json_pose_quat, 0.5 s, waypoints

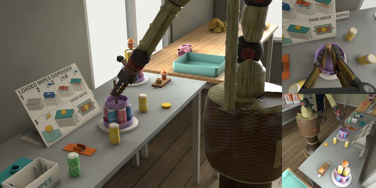R 567 301 185, 64 9 -77, 15 -99 1, 16. Camera -828 1301 901, 71 -59 -39, -65 -75 -5
{"arm": {"position": [0.567, 0.301, 0.185], "rotation": [0.023, -0.937, -0.073, -0.342], "gripper": 0.016}}

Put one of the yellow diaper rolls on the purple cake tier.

{"arm": {"position": [0.558, 0.299, 0.197], "rotation": [0.023, -0.936, -0.072, -0.342], "gripper": 0.022}}
